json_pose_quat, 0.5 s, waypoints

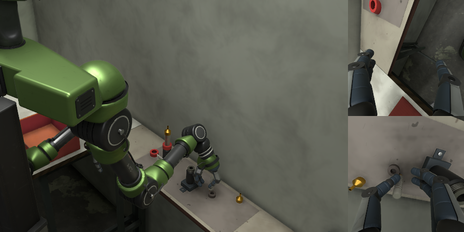R 575 -330 892, 0 0 -100, -4 100 0, 22, tips 0 -21 145, 12 19 147, -12 19 147. L 501 110 903, 52 -13 -84, -85 -4 -52, 126, tips 0 75 145, 12 -74 147, -12 -74 147. Base. Camera -566 -773 2027, 74 39 -55, 49 -87 4
{"right": {"position": [0.575, -0.330, 0.892], "rotation": [0.001, 0.019, -1.000, -0.002], "gripper": 0.022, "thumb": [0.000, -0.021, 0.145], "index": [0.012, 0.019, 0.147], "middle": [-0.012, 0.019, 0.147]}, "left": {"position": [0.501, 0.110, 0.903], "rotation": [0.145, -0.679, 0.678, -0.242], "gripper": 0.126, "thumb": [0.000, 0.075, 0.145], "index": [0.012, -0.074, 0.147], "middle": [-0.012, -0.074, 0.147]}, "base": [0.000, 0.000, 0.000]}

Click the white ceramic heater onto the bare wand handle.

{"right": {"position": [0.577, -0.331, 0.892], "gripper": 0.047, "thumb": [0.000, -0.032, 0.146], "index": [0.012, 0.030, 0.147], "middle": [-0.012, 0.034, 0.147]}, "left": {"position": [0.501, 0.109, 0.904]}}
